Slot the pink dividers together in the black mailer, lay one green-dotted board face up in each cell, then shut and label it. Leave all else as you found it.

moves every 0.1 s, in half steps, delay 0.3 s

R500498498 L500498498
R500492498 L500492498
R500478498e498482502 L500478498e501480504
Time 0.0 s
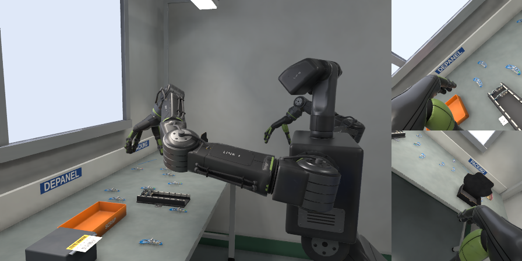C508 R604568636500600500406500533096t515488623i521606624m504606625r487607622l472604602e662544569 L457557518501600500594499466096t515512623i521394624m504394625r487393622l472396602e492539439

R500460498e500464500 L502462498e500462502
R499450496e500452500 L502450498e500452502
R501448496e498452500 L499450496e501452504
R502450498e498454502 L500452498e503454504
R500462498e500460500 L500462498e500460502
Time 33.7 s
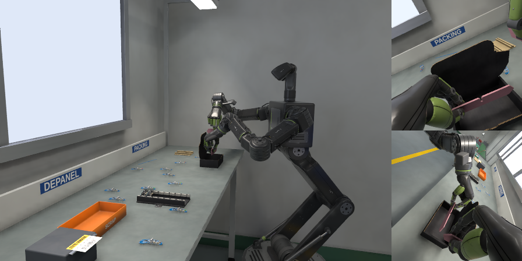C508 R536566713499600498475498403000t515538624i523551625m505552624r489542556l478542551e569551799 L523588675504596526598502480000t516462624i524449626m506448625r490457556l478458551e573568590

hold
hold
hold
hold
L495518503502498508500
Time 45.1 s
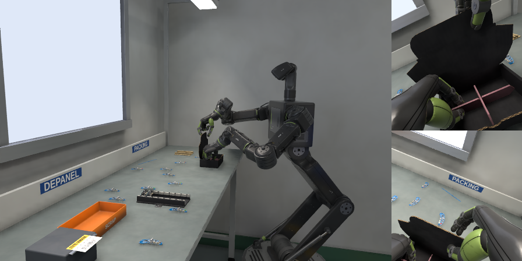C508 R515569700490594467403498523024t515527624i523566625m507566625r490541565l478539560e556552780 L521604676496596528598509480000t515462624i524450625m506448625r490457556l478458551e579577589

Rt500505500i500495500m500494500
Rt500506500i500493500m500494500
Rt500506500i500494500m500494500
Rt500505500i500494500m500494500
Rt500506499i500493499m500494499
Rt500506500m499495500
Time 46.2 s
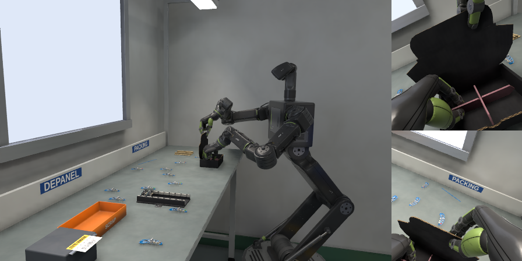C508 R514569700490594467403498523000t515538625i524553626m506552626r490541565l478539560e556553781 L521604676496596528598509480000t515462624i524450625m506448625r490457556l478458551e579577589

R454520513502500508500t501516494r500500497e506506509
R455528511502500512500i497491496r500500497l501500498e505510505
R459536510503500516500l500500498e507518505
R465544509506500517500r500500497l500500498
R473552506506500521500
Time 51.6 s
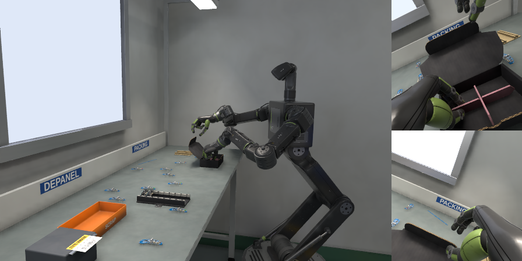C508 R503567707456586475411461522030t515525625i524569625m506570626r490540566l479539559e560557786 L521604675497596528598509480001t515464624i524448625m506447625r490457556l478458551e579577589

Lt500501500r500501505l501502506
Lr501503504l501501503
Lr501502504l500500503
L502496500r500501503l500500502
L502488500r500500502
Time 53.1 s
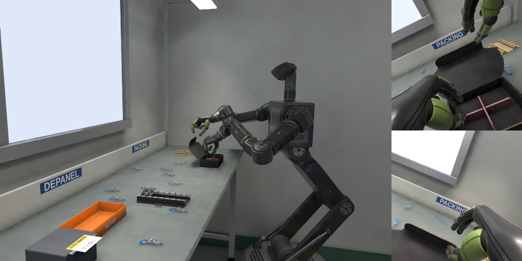C508 R503567707456586475411461522030t515525625i524569625m506570626r490540566l479539559e560557786 L521592676497596528598509480016t515469624i524438625m506438625r491460566l479461559e575572590

Lt500511502i499486503m499508494
Lt500527502i497471502m499519474
Lt500536499i494465498m500516460
Lt501532497i495471496m501508459
Lt500519496i494484496m501500476
Lm501500490
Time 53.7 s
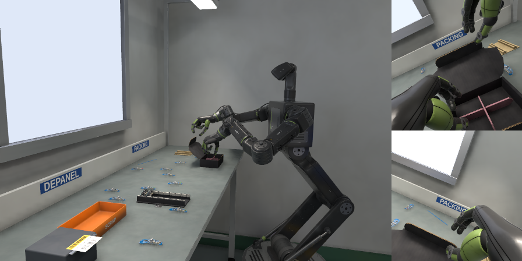C508 R503567707456586475411461522030t515525625i524569625m506570626r490540566l479539559e560557786 L521592676497596528598509480045t515493627i521410628m505456600r491460566l479461559e575572590

Lt500503499m500500497
hold
Rt500498500i500502501m500499499
Rt499490501i498512502m499488492
Rt499477501i496524501m499476474
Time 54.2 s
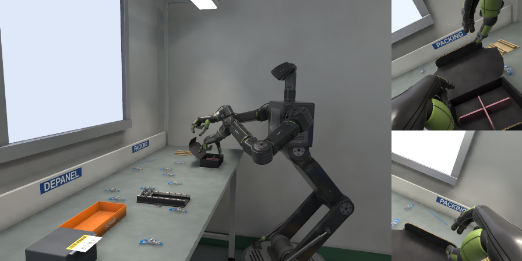C508 R503567707456586475411461522030t515525625i524569625m506570626r490540566l479539559e560557786 L521592676497596528598509480072t515512623i515394624m506456575r491460566l479461559e575572590

Rt500470499i495528499m500477461
Rt501473497i495524496m501488462
Ri495513497m501497478
Rm500498491
Rm500500495
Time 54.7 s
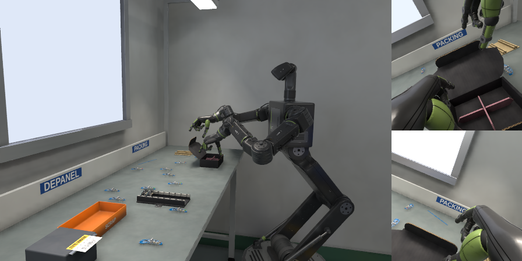C508 R503567707456586475411461522061t515495625i519600626m506544586r490540566l479539559e560557786 L521592676497596528598509480072t515513623i515394624m506456574r491460566l479461559e575572590

Rm500500496
hold
hold
hold
hold
hold
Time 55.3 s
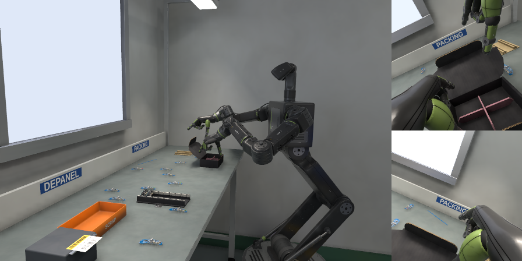C508 R503567707456586475411461522071t515488623i515605624m506543574r490540566l479539559e560557786 L521592676497596528598509480072t515513623i515394624m506456574r491460566l479461559e575572590

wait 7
R503498514507476496500t500504501i500498501 L507492482t500495501i500502501
R504496528517454494500t500516501i500489502 L511488465t500484501i500512502
R506494538521444494500t500517498i500489501 L514486458t500484499
R505496536521442494500t500514495i500487497 L514488458t500487495i500513498
R498502533521442494500t500511488i500489491 L512488457t500489489i500511491
R492510532521444494500t500510485i500486482 L512488457t501489485i500512485
R482520532521444492500t501512488i501489486 L512486457t501488487i501511485
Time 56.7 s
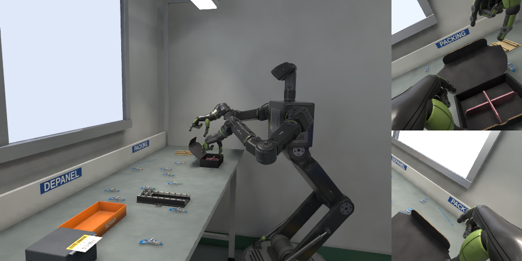C508 R504568713470592474408465482047t515505622i515592625m506543574r490540566l479539559e570552800 L523589668496596528598509480049t515495622i515408625m506456574r491460566l479461559e580570583

R475530529519444492500t500506493i501490491 L512486459t500494493i501510491
R465542527519442494500i500497498 L512486459t500497497i501503496e528478468
R456554527521442494500t500501499 L512486459t500496499i500503499
R448564527523444493500t500504499i500498499m500500499r500500499 L512486457t500498499i500502499
R444568526521444494500t501503500i501497500m501500500r499500500 L514488456t500496499i500505499m500500498r499500498l500500498
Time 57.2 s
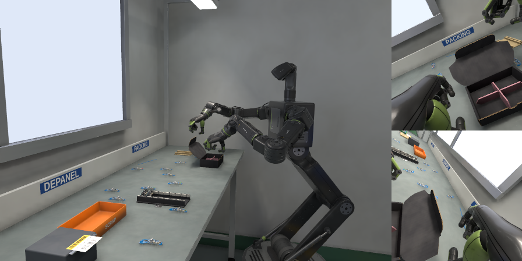C508 R498575722488598481429479433025t516519606i516574607m506543574r490540566l479539559e571548802 L526586656496596528598509480026t516482607i516425608m506456574r491460566l479461559e588565574

R446568525520446496500t500502500i500497500m500500499r500500499 L513488461t500501500i500501500m500501500r499500500l500500501
R449562522518450496500t501501501i500499501m500500501r500501500 L511490465t500498500i500503500m500500499r500500499l500500499
R465544517514466497500t500501500i500497500m499500500r500500499 L509492476t500501500i500501500m500500501r500500501l500500501
R485518509508484500500t500499500i500500501m500500501r500500501 L506494489t500497500i500504499m500500498r500499499l500500499
Rt500499500i500501500 Lt501500500i500499500m500500501r500500501l500500501
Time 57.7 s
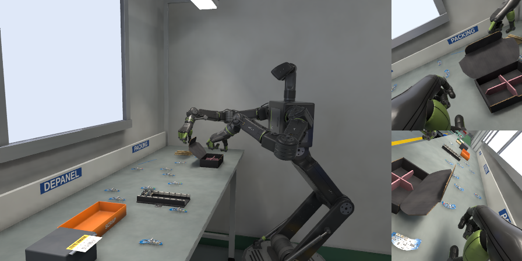C508 R484593729500600497470497405021t516522606i517572607m506543574r490540566l479539559e557552784 L529584646496596528598509480021t516479606i517428607m506457574r490460565l479461559e597561567

hold
R503496504500502500500
hold
hold
L500500500
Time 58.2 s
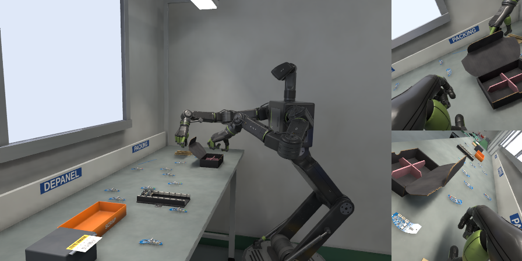C508 R482595730500600500476500403021t517521606i517572608m506543574r490540567l479539559e555552779 L529583644496596528598509480020t517478606i517429607m506456574r490460566l478461560e598560566

R502498500
hold
L502498502
hold
B500501500
B503507502
B507518504
B512530507
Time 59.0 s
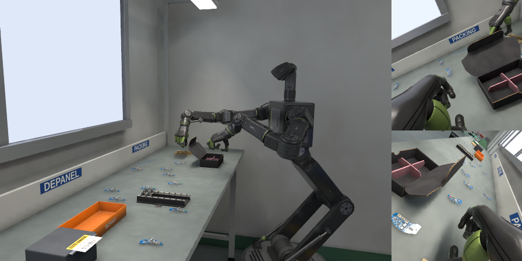C508 R482595730500600500476500403021t517521607i517572608m506543574r490540567l479539559e555552779 L529583644496596528598509480021t517478606i517429607m506456574r490460566l478461560e598560566

B515541510
B518550513
L503498495500500500500 B521557514
B522560515
B522559515
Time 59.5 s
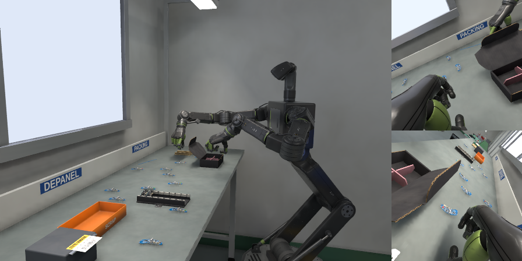C508 R476596708500600500479500402021t517521607i517572608m506543574r490540567l479539559e547552759 L525583624496596527598509483021t517478606i517429607m506456574r490460566l478461560e597560547

B521557514
B520553513
B517547512
B514537510
B510525506
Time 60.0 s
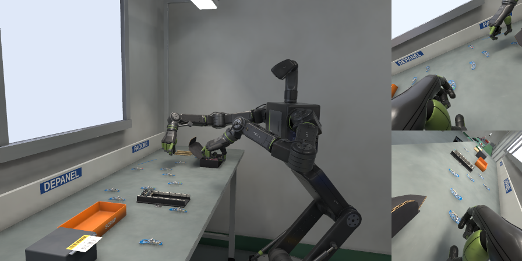C508 R466595667500600500484500401021t517521607i517572608m506543574r490540567l479539559e535552722 L520583585494596527599509488021t517478606i517429607m506456574r490460566l478461560e595560514

B506514503
B503507502
B505510503
B510521506
B517534509
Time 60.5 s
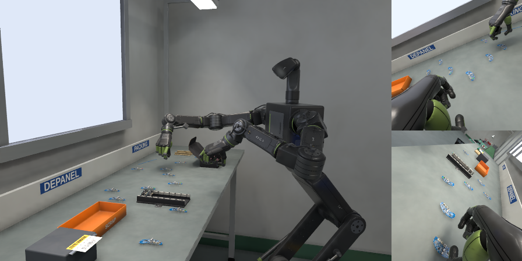C508 R462595651500600500487500401021t517521607i517572608m506543574r490540567l479539559e530552708 L518583570494596527599509491021t517478606i517429607m506456574r490460566l478461560e595560500

B522544511
B525551513
B527556514
B528558515
B528557515
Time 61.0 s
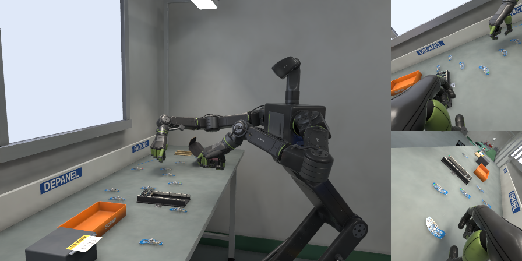C508 R456595625500600500490500400021t517521607i517572608m506543574r490540567l479539559e521552684 L514584546493596527599509494021t517478606i517429607m506456574r490460566l478461560e594560479

B527554514
B524549513
B520541511
B515531508
B510520505
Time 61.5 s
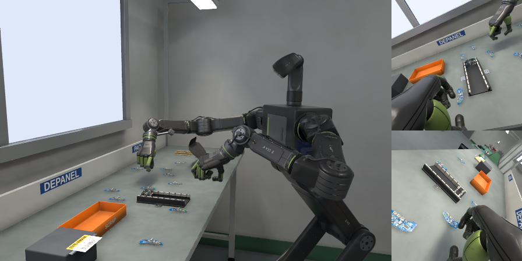C508 R447595584500600500495500400021t517521607i517572608m506543574r490540567l479539559e510552647 L510583509491596526600509499021t517478606i517429607m506456574r490460566l478461560e593560446

B505509502
hold
hold
hold
hold
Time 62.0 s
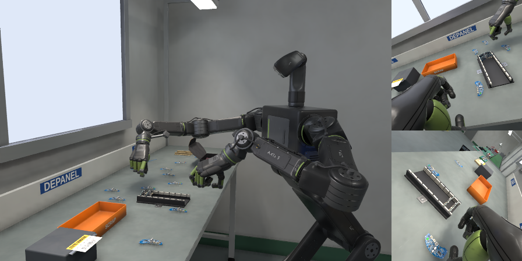C508 R445595572500600500497500400021t517521607i517572608m506543574r490540567l479539559e507552635 L509583497491596526600509501021t517478606i517429607m506456574r490460566l478461560e593560435

hold
hold
hold
hold
R502526508
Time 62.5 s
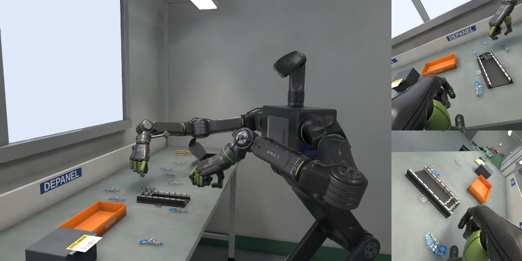C508 R445595571500600500497500400021t517521607i517572608m506543574r490540567l479539559e506552635 L509583497491596526600509501021t517478606i517429607m506456574r490460566l478461560e593560435

R498552513
R498554513
R500538508
R501520506
hold
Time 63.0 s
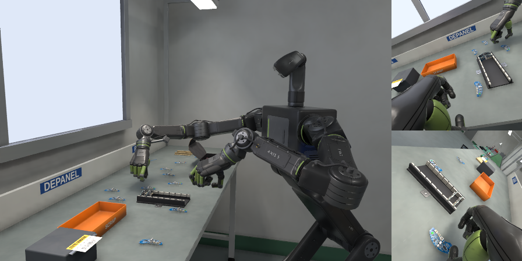C508 R445604573500600500497500400021t517521607i517572608m506543574r490540567l479539559e507556635 L509583497491596526600509501021t517478606i517429607m506456574r490460566l478461560e593560435

R502498502
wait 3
R500500502
R498502502
R495502505
R493504505500502500500
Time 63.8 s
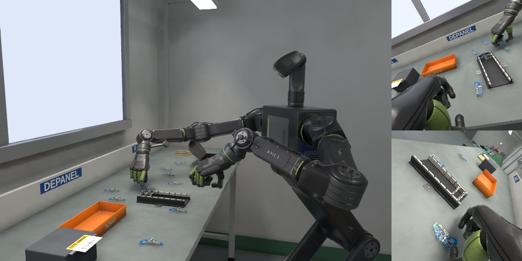C508 R445607574500600500497500400021t517521607i517572608m506543574r490540567l479539559e507557634 L509583497491596526600509501021t517478606i517429607m506456574r490460566l478461560e593560435

R495504505
R497506505
R499508504
R500510502
R502510502
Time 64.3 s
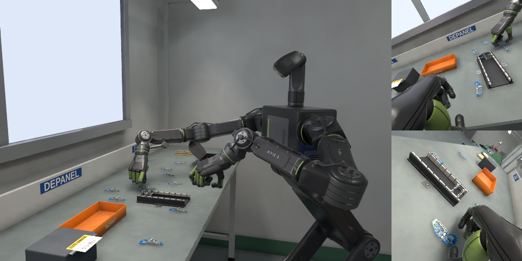C508 R443608575500600500496500400021t517521607i517572608m506543574r490540567l479539559e507557633 L509583497491596526600509501021t517478606i517429607m506456574r490460566l478461560e593560435

R502508502
R502508502
R502508500
R502510500
R502498502t500501500
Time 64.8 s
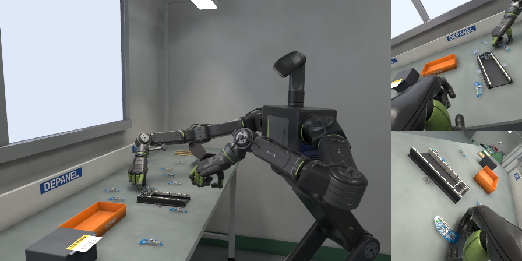C508 R442611576500600500496500400021t517521607i517572608m506543574r490540567l479539559e507559632 L509583497491596526600509501021t517478606i517429607m506456574r490460566l478461560e593560435

hold
hold
hold
hold
hold
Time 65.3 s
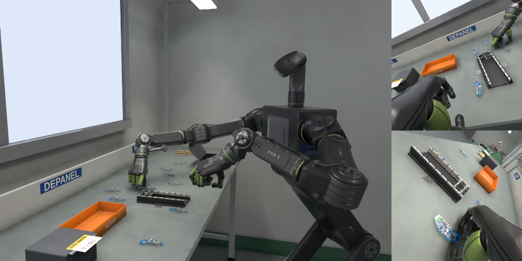C508 R442612575500600500496500400020t517522606i517572607m506543574r490540567l479539559e507559632 L509583497491596526600509501021t517478606i517429607m506456574r490460566l478461560e593560435

Rt500505500i500496501
R502498500
Ri500495500
Rt501502500i501495500
Ri501495500
Rt501501500i501495500
Rt500502500i500495500
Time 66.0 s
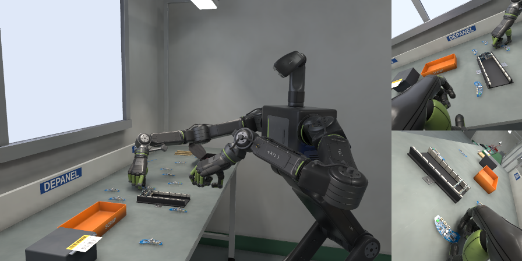C508 R442612575500600500496500400014t517527607i517568608m506543574r490540567l479539559e507559631 L509583497491596526600509501021t517478606i517429607m506456574r490460566l478461560e593560435

Rt500503500i500495500
R502498502t500501500i499500500
Rt500501499i500498499m500500499r500500499l500500499
R502500502t500503498i501497498m500500497r500500497l500500497
Rl501500497
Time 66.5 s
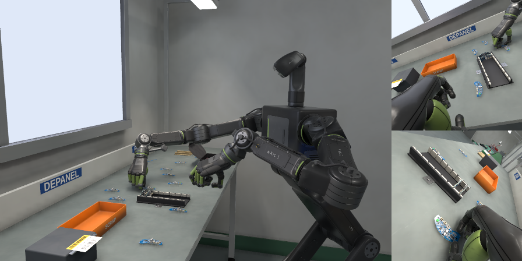C508 R442611575500600500496500400009t518529607i518562608m506543574r490540567l479539559e507559632 L509583497491596526600509501021t517478606i517429607m506456574r490460566l478461560e593560435

Rt500503499i501495499m500500497r500500497
Rm500500497r500500497l501501498
Rm500500497r500500497l500500498
Rm500500497r500500497l500500498
Rm500500497r500500497l500500498
hold
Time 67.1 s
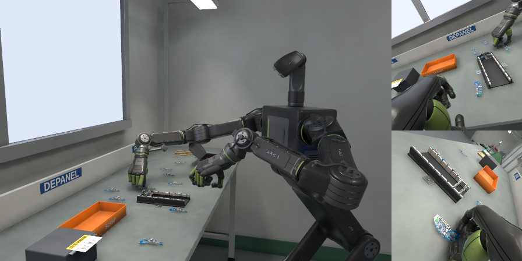C508 R442611575500600500496500400007t518530606i518562608m506543570r490540562l479540556e507559632 L509583497491596526600509501021t517478606i517429607m506456574r490460566l478461560e593560435

R502494502m500500497r500501498l500501498
R502486502
R502472500
R502462500m500501499r499501499l500501500
R502454502
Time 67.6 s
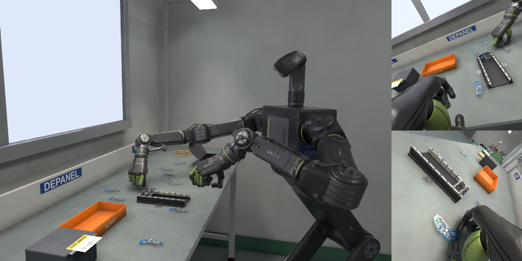C508 R442611576500600500496500400007t518531606i518562608m506544565r491540558l479540553e507558632 L509583497491596526600509501021t517478606i517429607m506456574r490460566l478461560e593560435

R502454502
R502468500
hold
hold
hold
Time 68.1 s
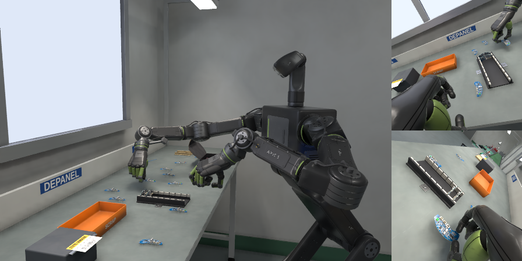C508 R442601575500600500496500400007t518531606i518562609m506544564r490541558l478541552e507554633 L509583497491596526600509501021t517478606i517429607m506456574r490460566l478461560e593560435

B501501497
B502506486
B504512472
B507519457
B510524445
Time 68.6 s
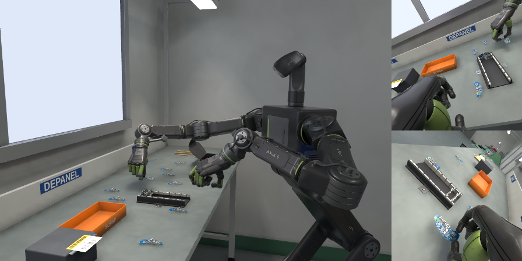C508 R442601577500600500495500400007t518531606i518562609m506544564r490541558l478541552e507554634 L508583498491596526600509500021t517478606i517429607m506456574r490460566l478461560e591560435

B512528435
B513529430
R502498502 B514531426
B514531427
B513529430
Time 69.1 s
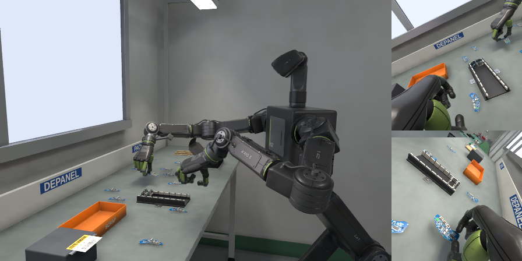C508 R446601597500600500474500403007t518531606i518562609m506544564r490541558l478541552e521554639 L494583506497596527597509479021t517478606i517429607m506456574r490460566l478461560e562560427

B511526438
B509522448
B507517459
B504511473
B502505488
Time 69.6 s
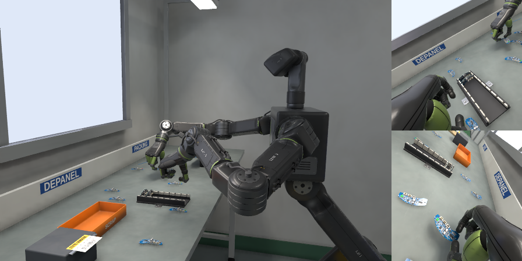C508 R456601619500600500451500413007t518531606i518562609m506544564r490541558l478541552e539554642 L480583519504596527589509456021t517478606i517429607m506456574r490460566l478461560e527560426

hold
hold
Rt500501499i501495497r500501500
hold
hold
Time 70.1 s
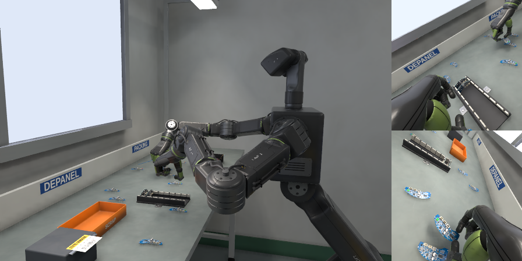C508 R458601623500600500447500415007t518531606i518562609m506544564r490541558l478541552e543554642 L478583523505596527587509452021t517478606i517429607m506456574r490460566l478461560e520560427

R535488524509510502500 L500502529496510503500
R569478549515522503500 L497508558495522505500
R588476564517528505500 L497508576493526505500
R590474562517528505500 L495508576493526505500
R589474560517528505500 L494510573493528505500
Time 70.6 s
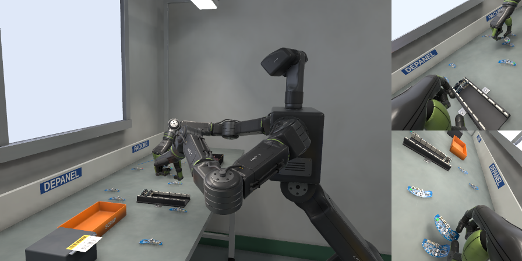C508 R465599628499600506441504420007t518530607i518561608m506544564r490542558l478541552e552554650 L477584528506597525583509445021t517478606i517429607m506456574r490460566l478461560e516562432

R587474556519526504500 L494512571493528505500
R585474556519526502500 L494510571493526505500
R585474558519528502500 L494510571493526505500
R584476561519528502500 L494510571495526505500
R580480563519528504500 L496510570495526507500
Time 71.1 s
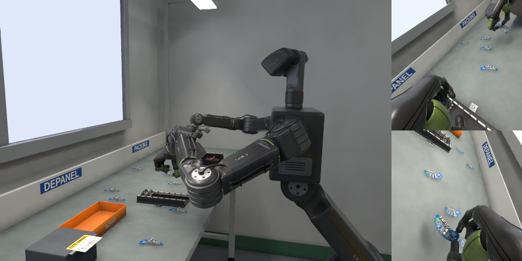C508 R488592646498597523422513439007t518530607i518561608m506544564r490542558l478541552e579549665 L475588548507598516566508425021t517478606i517429607m506456574r490460566l478461560e505565451

R575482567519530504500 L494510571495526507500
R569486568521530504500 L494510571493526505500
R561490569521528504500 L494510571493526505500
R553494571521528504500 L496510570493526505500
R549496574521530502500 L493510569495526505500
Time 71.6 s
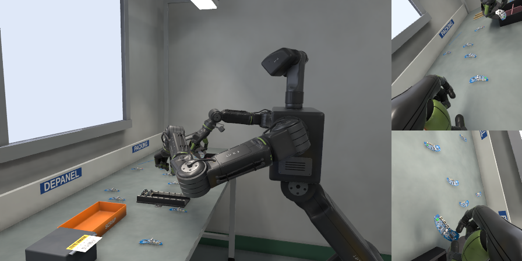C508 R508588664503592540408518465007t518530607i518561608m506544564r490542558l478541552e602542668 L473591567505599509545506411021t517478606i517429607m506456574r490460566l478461560e499565470

R548498574519530502500 L493510569495528507500
R546498574519530504500 L495516566495526507500
R545498573521528504500 L498524560495522505500
R542498565519526504500 L499536537496514503500
R537498560517524505500 L499544516e509510523
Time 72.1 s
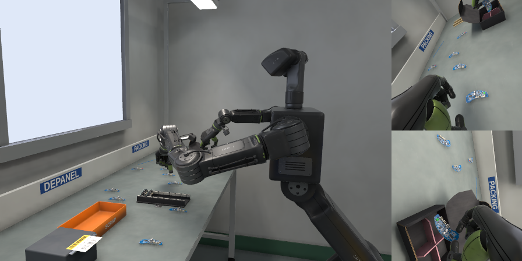C508 R522587685513583554402518495007t518530607i518561608m506544564r490542558l478541552e614537667 L471595587501600502522501402021t517478606i517429607m506456574r490460566l478461560e498562492

R527496545515520503500 L498544500500502502500
R521496533511514502500 L499534496
R514498518506508501500 L502518498
hold
hold
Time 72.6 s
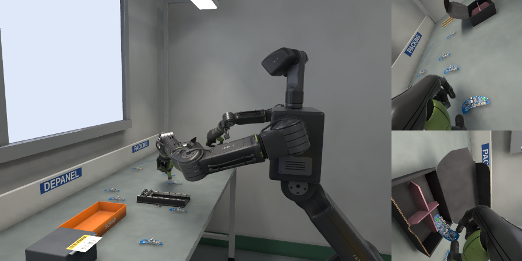C508 R530587701522576561402514517007t518530607i518561608m506544564r490542558l478541552e619535666 L470606592500600500515500401021t517478606i517429607m506456574r490460566l478461560e500564498

hold
L501498496
hold
L502498498
R499496496
hold
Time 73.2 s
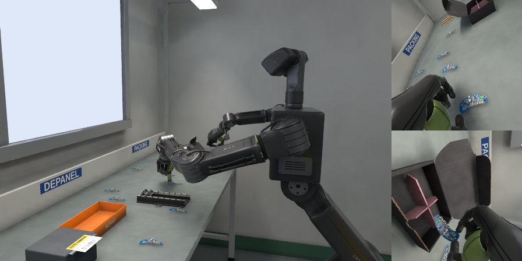C508 R531587702522575562403514518007t518530607i518561608m506544564r490542558l478541552e619535665 L470607592500600500515500401021t517478606i517429607m506456574r490460566l478461560e500565498

hold
hold
L502498500500502500500
L500502502500506500500
L501504506502510500500
L501506506502512500500
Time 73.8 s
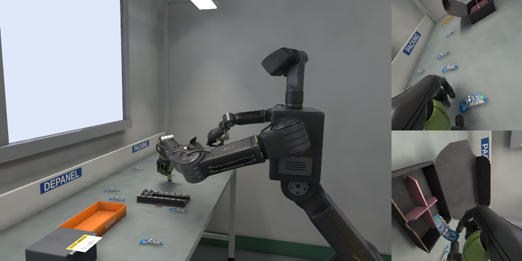C508 R531587701522575562403514518007t518530607i518561608m506544564r490542558l478541552e619535666 L470607592500600500514500401021t517478606i517429607m506456574r490460566l478461560e500565498

L501508504500510500500
L500508502500506500500
L502508500
L502510498500502500500
L502510498
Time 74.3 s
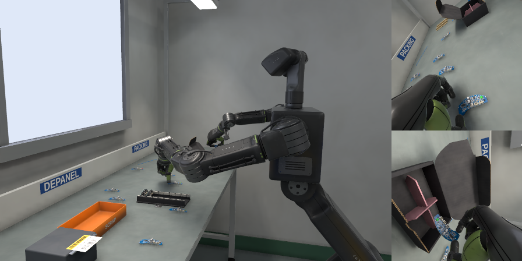C508 R531587702522575562403514518007t518530607i518561608m506544564r490542558l478541552e619535666 L470609594500600500506500400021t517478606i517429607m506456574r490460566l478461560e501565501

L502508498
L502508498
L502510498
L502510498
L502496498i500499501
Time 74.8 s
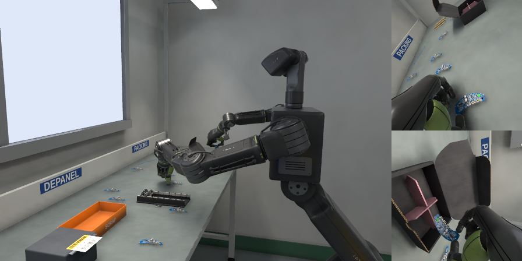C508 R531587702522575562403514518007t518530607i518561608m506544564r490542558l478541552e619535666 L470612594500600500505500400021t517478606i517429607m506456574r490460566l478461560e502567502

Lt499500501
L502498498
hold
hold
hold
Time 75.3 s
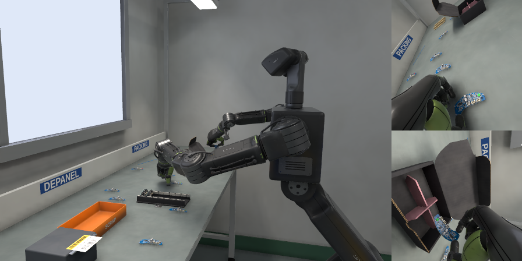C508 R531587702522575562403514518007t518530607i518561608m506544564r490542558l478541552e619535666 L470612594500600500505500400021t516478607i517428607m506456574r490460566l478461560e502567502

Lt501495500i500504501
hold
L502500498i501505501
Li500505500
Lt500499500i501505500
Lt500499500i500505500
Lt500498500i500505500
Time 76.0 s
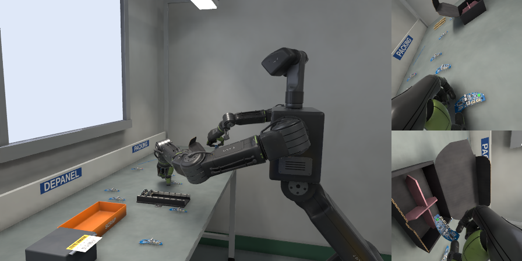C508 R531587702522575562403514518007t518530607i518561608m506544564r490542558l478541552e619535666 L470612594500600500505500400015t517474607i517432608m506456574r490460566l478461560e502567502

Lt500497500i500505500
Lt500496499i500505500
Lt500501500i500501500
Lt500499499i500502499m500500499r500500499l501500499
Lt501498498i501503498m500500497r500500497l501500497
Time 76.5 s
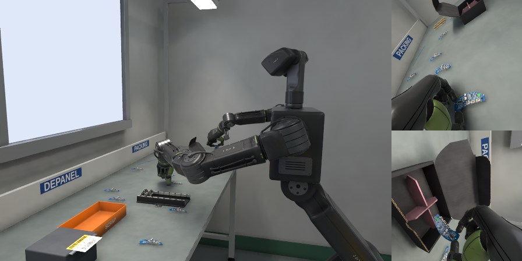C508 R531587702522575562403514518007t518530607i518561608m506544564r490542558l478541552e619535666 L470612594500600500505500400009t517471607i518438608m506456574r490460566l478461560e502567502

Lt501496498i501504498
Lm500500497r500500497
Lt500498500i500504499m500500497r500500497l500500498
Lm500500497l500500498
Lm500500497r500500497l500500498
